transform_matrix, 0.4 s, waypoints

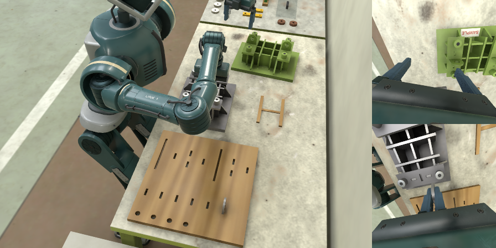R 334 -28 1003, 0 0 -100, 100 0 0, 6. L 360 440 1019, -1 1 -100, 93 -36 -1, 110. Base. Camera 500 -1037 1875, -17 68 -71, 97 25 0
right matrix: -0.003 1.000 0.000 0.334 1.000 0.003 0.001 -0.028 0.001 0.000 -1.000 1.003; gripper: 0.006
left matrix: 0.361 0.932 -0.006 0.360 0.932 -0.361 0.009 0.440 0.006 -0.009 -1.000 1.019; gripper: 0.110
base: 0.000 0.000 0.000

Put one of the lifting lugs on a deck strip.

right matrix: -0.003 1.000 0.002 0.305 1.000 0.003 0.006 0.113 0.006 0.002 -1.000 0.998; gripper: 0.000
left matrix: 0.361 0.932 -0.006 0.360 0.932 -0.361 0.007 0.440 0.004 -0.008 -1.000 1.020
